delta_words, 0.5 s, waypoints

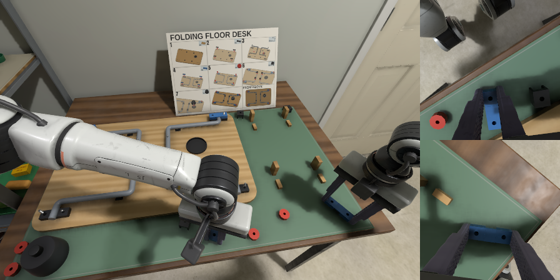R 345 513 222, 0 100 0, 60 0 -80, 67. L 9 511 150, 0 100 0, -96 0 27, 21. Base. Camera 539, 0 74 67, 100 0 0

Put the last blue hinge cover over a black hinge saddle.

R left 40 up 33 away 10 ccw 8 close 8 L left 71 up 44 away 8 cw 10 close 10 B500500500
